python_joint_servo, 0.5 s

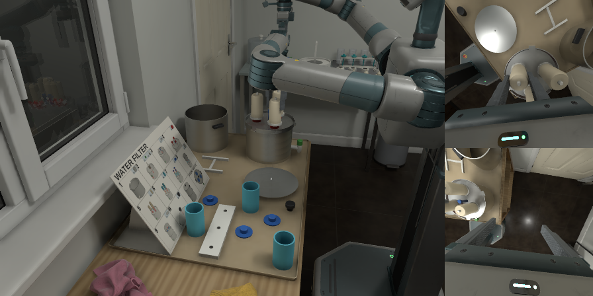R joints 130 65 -108 98 -71 106 -147, 525 -471 404, 0 0 -100, 0 -100 0, 128. L joints 98 1 -87 95 -82 92 -18, 507 -129 254, 0 0 -100, 93 -38 0, 49. Torso joints 701. Base. Camera 362 1202 790, 24 -84 -48, -97 -25 -3
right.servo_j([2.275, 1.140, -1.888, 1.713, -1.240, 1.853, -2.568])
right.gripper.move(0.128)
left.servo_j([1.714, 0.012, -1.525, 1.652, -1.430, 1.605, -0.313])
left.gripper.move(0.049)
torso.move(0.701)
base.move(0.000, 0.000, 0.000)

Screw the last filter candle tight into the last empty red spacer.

right.servo_j([2.275, 1.140, -1.888, 1.714, -1.240, 1.853, -2.567])
left.servo_j([1.670, 0.011, -1.473, 1.654, -1.468, 1.658, -1.534])
left.gripper.move(0.042)
